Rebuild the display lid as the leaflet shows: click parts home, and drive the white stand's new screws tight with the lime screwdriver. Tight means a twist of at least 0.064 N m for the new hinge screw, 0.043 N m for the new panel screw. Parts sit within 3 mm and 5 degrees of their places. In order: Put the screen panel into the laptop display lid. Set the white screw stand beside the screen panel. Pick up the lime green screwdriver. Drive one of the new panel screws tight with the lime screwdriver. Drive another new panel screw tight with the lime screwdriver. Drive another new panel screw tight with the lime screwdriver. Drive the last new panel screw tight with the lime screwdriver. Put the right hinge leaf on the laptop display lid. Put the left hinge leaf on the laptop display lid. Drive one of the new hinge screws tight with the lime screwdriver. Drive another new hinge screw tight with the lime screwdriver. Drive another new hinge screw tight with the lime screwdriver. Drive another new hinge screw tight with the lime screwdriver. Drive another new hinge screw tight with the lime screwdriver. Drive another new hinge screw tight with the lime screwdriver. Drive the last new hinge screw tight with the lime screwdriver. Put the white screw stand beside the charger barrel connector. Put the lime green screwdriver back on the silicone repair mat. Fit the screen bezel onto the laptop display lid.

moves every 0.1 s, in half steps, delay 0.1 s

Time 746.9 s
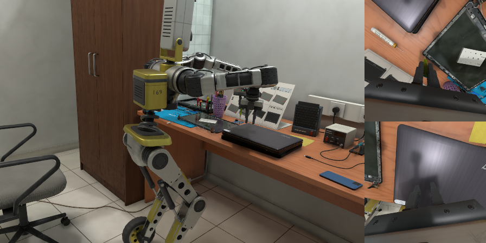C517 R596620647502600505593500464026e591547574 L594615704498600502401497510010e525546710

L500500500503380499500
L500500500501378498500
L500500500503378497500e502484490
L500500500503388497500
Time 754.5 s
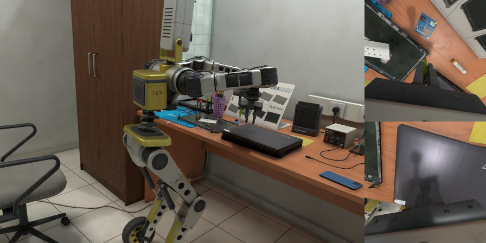C517 R596620647502600505593500464026e591547574 L593615705498600502599502489010e523551714

L500500500503380499500
L499500497503380499500e501490496
L499500497503378497500
L501500498503378497500
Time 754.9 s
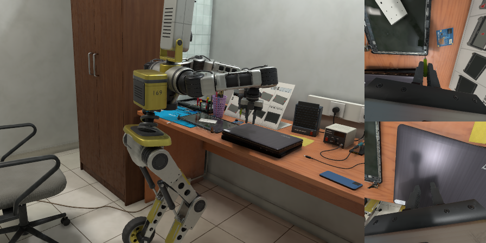C517 R596620647502600505593500464026e591547574 L593615705498600502571500571010e524550713

L500500500501380496500
L500500500503380499500
L500500500503380499500
L501500498503380497500e503484492
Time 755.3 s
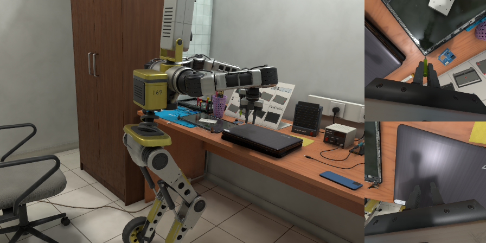C517 R595620647502600505593500464026e591547574 L593616704498600502489498599010e524549712

L500500500503378497500
L500500500503378499500
L503500499501380498500
L502500501503380499500
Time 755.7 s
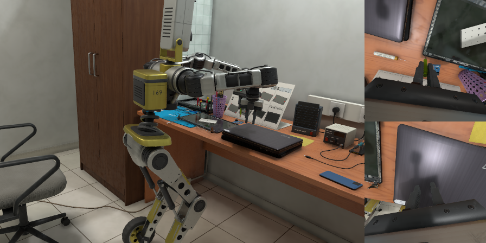C517 R596620647502600505593500464026e591547574 L593616704498600502415497552010e524546711

L500500500503380499500
L500498500503380497500
L500498500503380497500
L502500501503380499500
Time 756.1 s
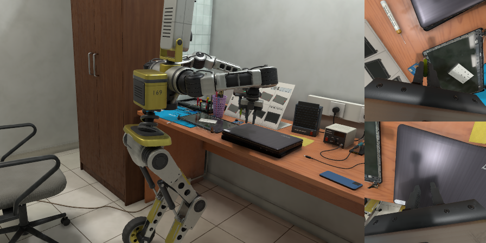C517 R596620647502600505593500464026e591547574 L594615704498600502406499466010e524544710

L502502501503378499500
L499500502503386499500
L500498500501430498500
hold
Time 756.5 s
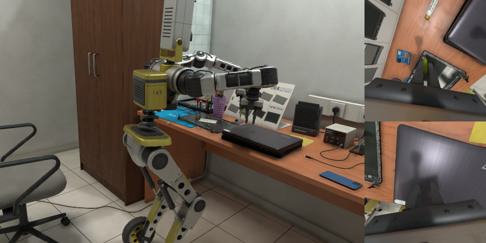C517 R596620647502600505593500464026e591547574 L594615705498600502462501408010e525543708

L500500500500496500500
hold
hold
L500508500
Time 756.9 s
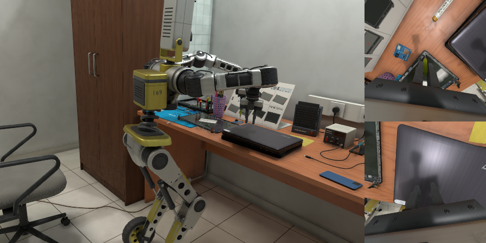C517 R596620647502600505593500464026e591547574 L594615705498600502466501406010e525543708

L500516500
L500518500
L499514502
L497510501
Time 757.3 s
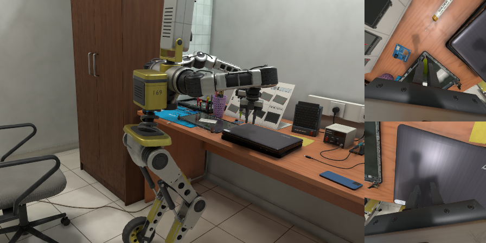C517 R596620647502600505593500464026e591547574 L594618705498600502466501406010e525545709

L498508499
L500504500
L500506500500508500500
L500506500499550502500
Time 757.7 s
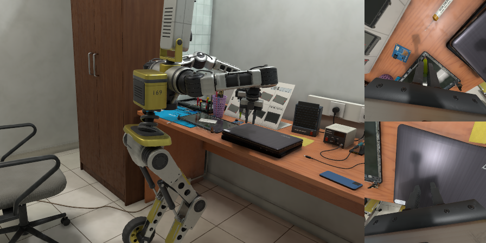C517 R595620647502600505593500464026e591547574 L594619705498600502465501406010e525545709

L500506500497594501500e499502502
L500506500497616501500
L501506498497622501500
L501506498497622501500
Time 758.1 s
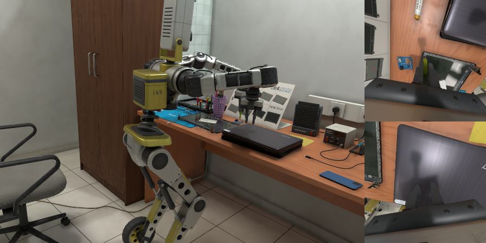C517 R595620647502600505593500464026e591547574 L594619705498600502414499449010e525546709

L498506499497622503500
L498506499497622501500
L498506499497622501500
L500506500497622503500
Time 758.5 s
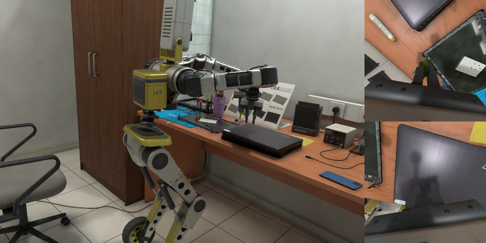C517 R595620647502600505593500464026e591547574 L593619704498600502407498535010e524548711

L500506500497622503500
L498506499497622503500
L498506499497622503500
L500506500497622503500
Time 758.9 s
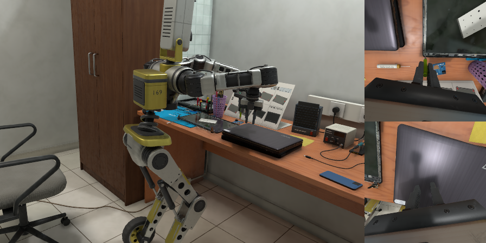C517 R595620647502600505593500464026e591547574 L593619705498600502470497595010e524550712

L499506502497622503500
L499506502497622503500
L499506502497622503500
L499506502497622503500
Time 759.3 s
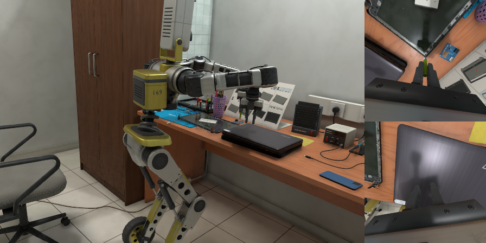C517 R595620647502600505593500464026e591547574 L593619705498600502556499583010e524552713

L499506502497622503500e497502501
L499506502497622503500
L500506500497622503500
L500506500497622503500
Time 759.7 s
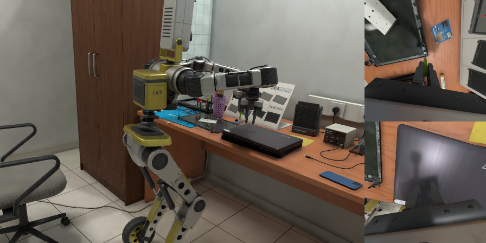C517 R595620647502600505593500464026e591547574 L593619705498600502600502508010e524553713

L500506500497622501500
L500506500497622501500
L500506500497622503500
L500506500499622504500
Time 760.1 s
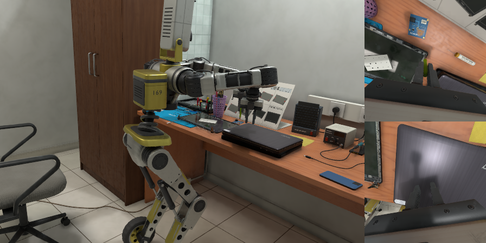C517 R595620647502600505593500464026e591547574 L593619705499600502568502427010e524555714

L501506498499614502500
L500506500499572502500
L500506500499528502500
hold
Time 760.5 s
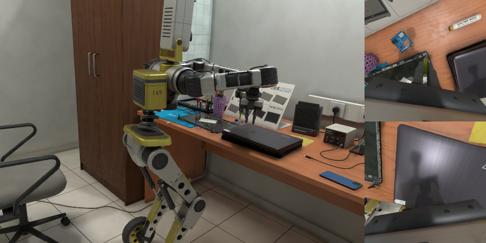C517 R595620647502600505593500464026e591547574 L594619705498600502510502401010e524555714

L500506500
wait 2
L500500500500500500500
L500496500500492500500
L500494500501450498500
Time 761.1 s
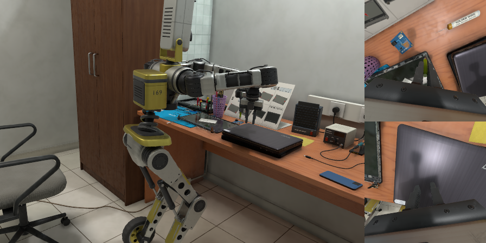C517 R596620647502600505593500464026e591547574 L594619705498600502509502400010e524555714

L500496500501404498500
L500500500503384499500e499488496
L500500500503380499500
L498498499503380497500
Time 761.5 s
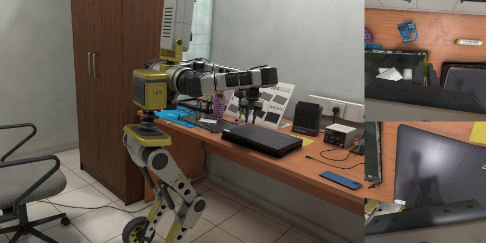C517 R596620647502600505593500464026e591547574 L594619705498600502571503429010e524553713

L498500499503380497500
L500500500501380498500
L500500500501380498500
L500500500503380497500
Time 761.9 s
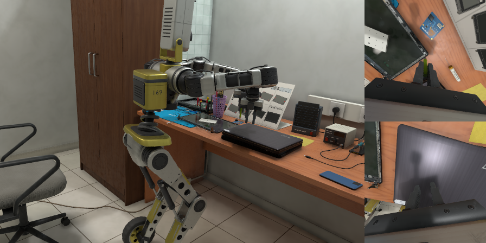C517 R596620647502600505593500464026e591547574 L593618705498600501599502511010e524552713

L498500499503380497500
L498500499503380499500
L500500500503380499500
L501500498503378499500e503488492
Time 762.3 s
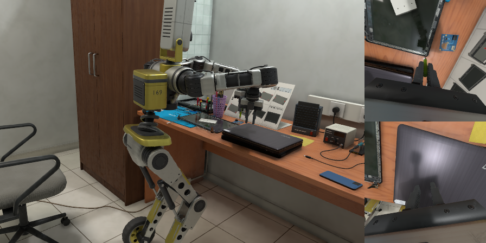C517 R596620647502600505593500464026e591547574 L593619705498600502553500585010e524551713

L501498498503378497500
L500498500503380497500
L500500500503380499500
L500502500503380499500
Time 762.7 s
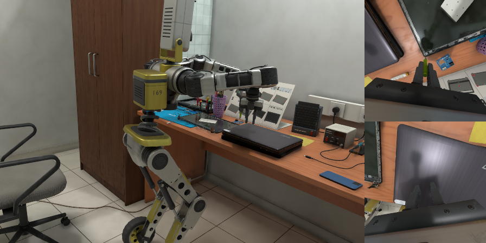C517 R596620647502600505593500464026e591547574 L593618705498600502467498594010e524549712

L503500499503380497500
L503500499503380497500
L500500500503378499500
L500500500503378499500e502486490
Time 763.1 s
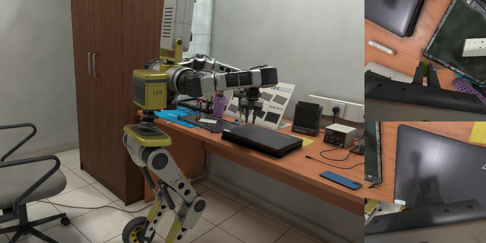C517 R596620647502600505593500464026e591547574 L594619704498600502406498533010e525548711

L502498501503380497500
L502498501503380497500
L500500500501380498500
L499502502501380498500
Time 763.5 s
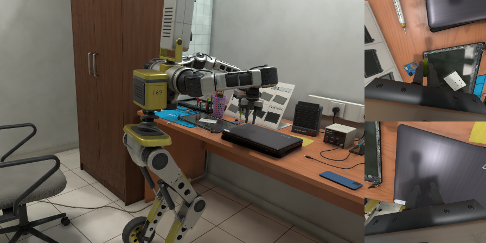C517 R596620647502600505593500464026e591547574 L594618705498600502416499446010e525545709

L500502500503388499500
L500504500503428499500
L500508500
hold
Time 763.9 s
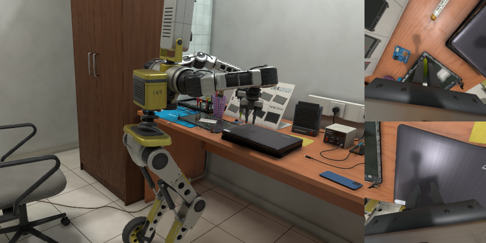C517 R596620647502600505593500464026e591547574 L594619705498600502466501406010e525545708

L500506500500508500500
L500506500497550501500
L498506499497596501500
L498506499497618503500
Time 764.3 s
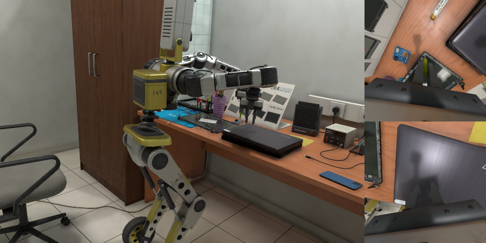C517 R595620647502600505593500464026e591547574 L594619705498600502444500417010e525546709

L498506499497622503500
L498506499497624503500
L498506499497624501500
L498506499497622501500
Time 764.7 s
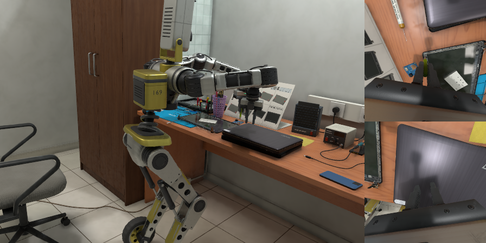C517 R595620647502600505593500464026e591547574 L594619704498600502400498491010e525548711

L500506500497622503500
L500506500497624503500e499508502
L498506499497624501500
L498506499497624501500
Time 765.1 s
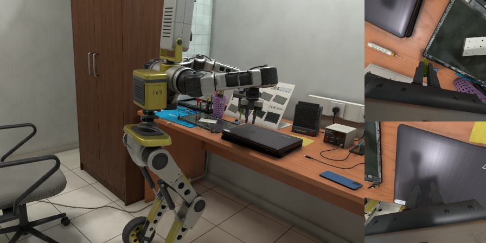C517 R595620647502600505593500464026e591547574 L593619704498600502431497573010e524549712

L499506502497622503500
L499506502497622503500
L499506502497624503500
L499506502497624503500
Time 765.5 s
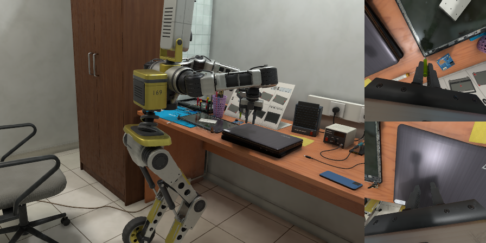C517 R595620647502600505593500464026e591547574 L593619705498600502514498599010e524551713

L499506502497622503500
L499506502495622502500
L500506500497624503500
L500506500497624503500e500506500
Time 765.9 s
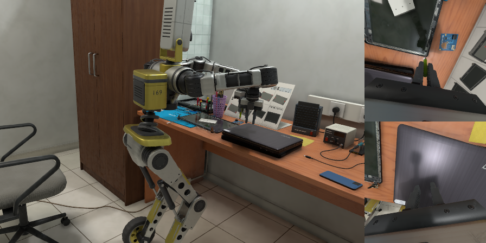C517 R595620647502600505593500464026e591547574 L593619705498600502586501551010e524553713

L500506500497624503500
L500506500497622503500
L500506500497622503500
L500506500497624503500
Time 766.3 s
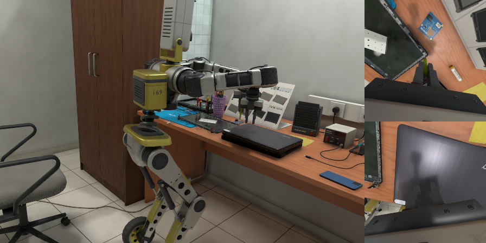C517 R596620647502600505593500464026e591547574 L593619705498600502593502464010e524554713

L500506500497624503500
L500506500497622503500
L500506500497614503500
L500506500499574502500
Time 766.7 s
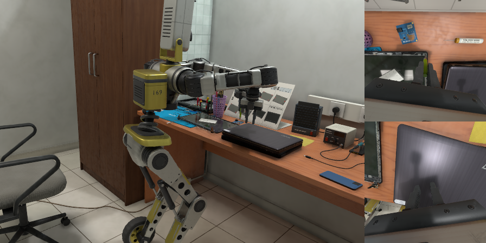C517 R595620647502600505593500464026e591547574 L594619705498600502530502405010e524555714

hold
L498506499500506500500
hold
hold
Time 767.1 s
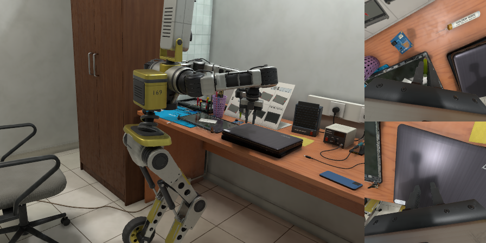C517 R595620647502600505593500464026e591547574 L594619705499600502509502400010e524555714

L500506500
L500504500499498502500
L500500500500488500500
L500496500500470500500
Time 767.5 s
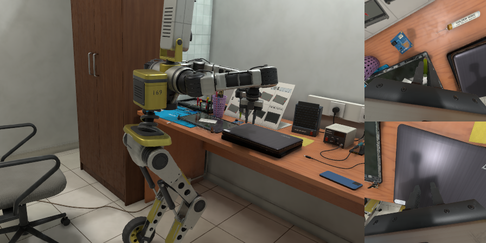C517 R596620647502600505593500464026e591547574 L594619705498600502511502401010e524555714

L500494500500442500500e501488496
L500496500503416499500
L499500502503396497500
L497500501503384497500
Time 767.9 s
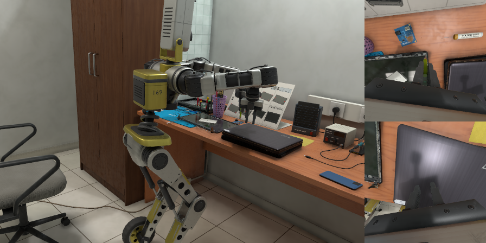C517 R596620647502600505593500464026e591547574 L594619705498600502557503418010e524554713

L497500501501380498500
L500500500501380498500
L500500500503378499500
L501500498503378497500
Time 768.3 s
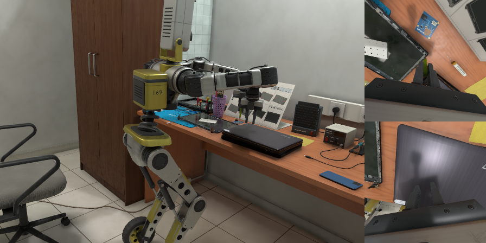C517 R596620647502600505593500464026e591547574 L593619705498600501600502493010e524553713

L498500499503380497500
L498500499503380499500
L500500500503380499500e500486494
L501500498503380499500
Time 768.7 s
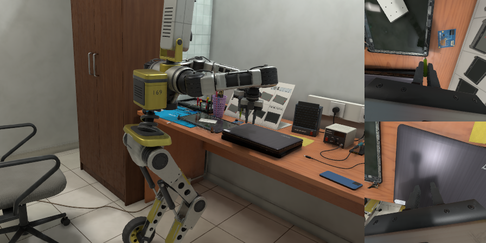C517 R596620647502600505593500464026e591547574 L593619705498600501567500574010e524551713

L501498498503380497500
L500500500503378497500
L500500500503378497500
L501500498503380499500
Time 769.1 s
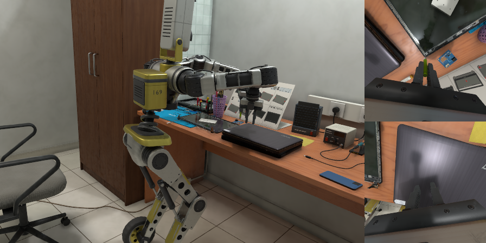C517 R596620647502600505593500464026e591547574 L593619705498600502484498599010e524549712

L501500498503380499500
L502500501503380497500
L500500500503380497500
L500500500501380498500
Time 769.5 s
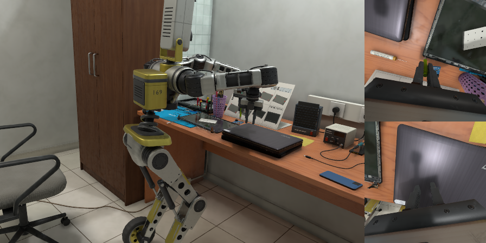C517 R596620647502600505593500464026e591547574 L593619705498600502413497549010e524548711

L500500500501380498500e503486491
L502500501503380499500
L502498501503378499500
L500500500503378499500
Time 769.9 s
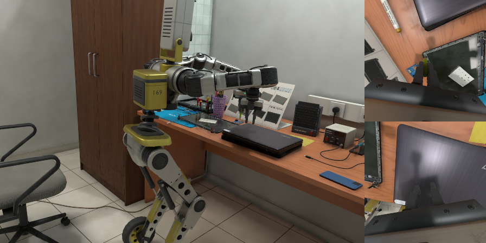C517 R596620647502600505593500464026e591547574 L594619704498600501407499462010e525546709

L500500500503380497500
L500502500503396499500
L499506502500440500500
L499508502500480500500
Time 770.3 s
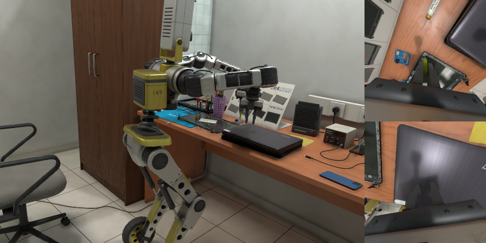C517 R596620647502600505593500464026e591547574 L594619705498600502463501407010e526545708

L500506500
L500506500500514500500
L500506500499560502500
L500506500497602501500
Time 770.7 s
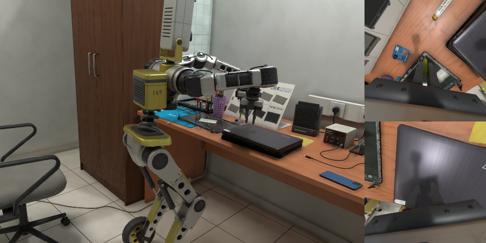C517 R595620647502600505593500464026e591547574 L594619705498600502458500409010e526545708

L498506499497620501500
L498506499497622501500
L500506500497622501500
L500506500497624503500
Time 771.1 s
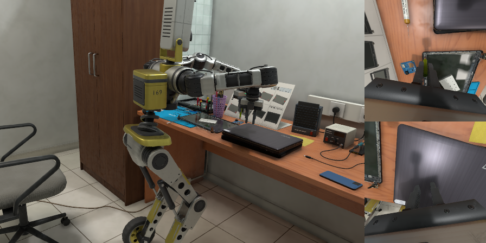C517 R595620647502600505593500464026e591547574 L593619704498600502404499473010e525547710

L500506500497624503500
L498506499497622501500
L498506499497622501500
L500506500497624503500
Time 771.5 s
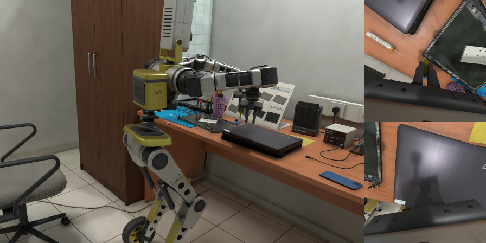C517 R595620647502600505593500464026e591547574 L593619704498600502419497559010e524549712

L500506500497624503500
L499506502495624502500e496506505
L497506501495622502500
L500506500497622503500
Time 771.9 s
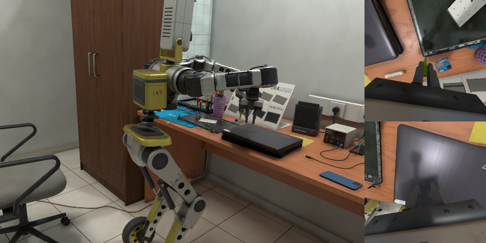C517 R595620647502600505593500464026e591547574 L593619705498600502496498600010e524551712

L500506500497624501500
L500506500497624503500
L500506500497622503500
L500506500497622503500
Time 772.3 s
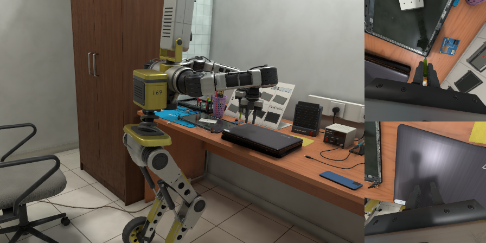C517 R595620647502600505593500464026e591547574 L593619705498600502576500565010e524552713

L499506502495624502500
L499506502495624502500
L500506500497622503500
L500506500499622504500
